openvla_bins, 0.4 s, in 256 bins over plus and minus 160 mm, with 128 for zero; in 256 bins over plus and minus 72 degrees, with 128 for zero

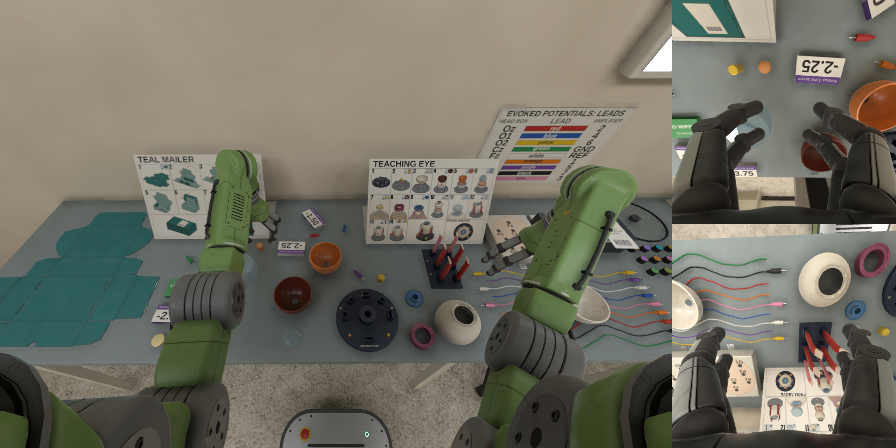R 451 101 651, 0 64 77, -100 0 0, 126, tips 18 -74 147, 18 74 147, -18 74 147, -18 -74 147. L -228 32 800, 0 64 76, 100 0 0, 55, tips 18 40 146, 18 -31 147, -18 -31 147, -18 31 147. Base. Head 0 50. Camera 785, 0 -64 -77

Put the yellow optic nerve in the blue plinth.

128 128 128 128 128 128 255 128 128 128 128 128 128 128 128 128 128 128 128 96 129 141 128 128 128 66 128 119 127 128 139 125 128 139 125 128 117 125 128 128 128 128 128
